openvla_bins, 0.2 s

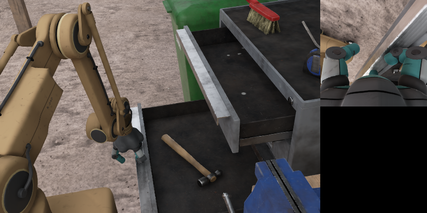R -95 178 1220, 22 79 57, 97 -25 -2, 58, tips 0 -44 120, 31 18 95, -33 19 96. Camera 912, -9 -82 -57

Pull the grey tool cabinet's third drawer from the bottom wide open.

127 120 123 127 130 127 96 128 139 130 128 128 128 128 128 128
